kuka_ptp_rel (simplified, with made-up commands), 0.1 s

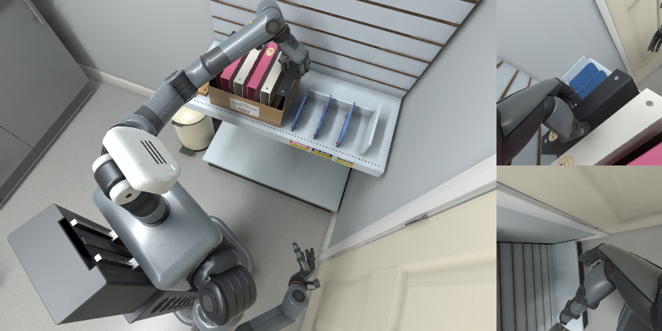R joints -41 13 9 96 -92 40 -140, 351 -280 608, 60 78 -17, 38 -47 -80, 96, tips 17 -13 122, 29 106 123, 6 107 125, -18 107 121. L joints 61 38 -21 74 77 -88 -38, 696 172 962, 7 2 -100, -36 93 -1, 30, tips 16 -25 123, 26 -71 124, 6 -71 124, -15 -70 121. Torso joints 545. Base. Camera 89 -254 1752, 28 30 -91, 73 -68 0

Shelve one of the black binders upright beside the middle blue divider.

R: PTP_REL {A1 0.01, A2 0.04, A3 -0.02, A4 0.05, A5 -0.08, A6 -0.02, A7 0.13}
L: PTP_REL {A1 2.59, A2 0.49, A3 -0.05, A4 -1.08, A5 0.77, A6 -1.40, A7 0.53}
L: GRIP(15.2)
